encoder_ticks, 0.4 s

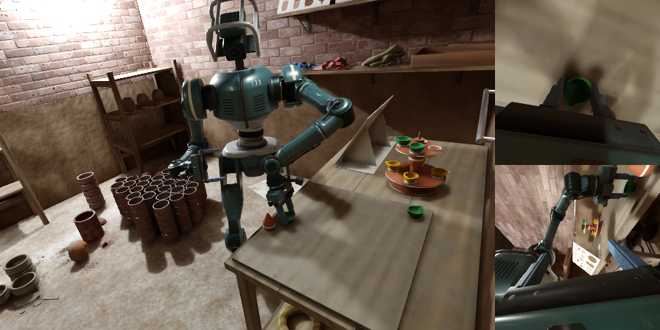R joints -33 8 17 125 -68 87 -16, 234 -128 184, 19 98 11, 35 4 -93, 110. L joints 80 24 -113 97 -116 76 137, 447 121 40, 17 21 -96, 82 -57 2, 47. Torso joints 412. Base. Camera 1267 54 655, -90 -6 -43, 0 99 -13
1670,2140,2239,3466,1273,3043,1863,110,2962,2319,768,3152,730,2910,3611,47,412,0,0,2048

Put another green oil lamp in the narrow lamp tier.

1670,2140,2239,3466,1273,3043,1863,110,2987,2331,784,3181,752,2936,3608,42,412,0,0,2048
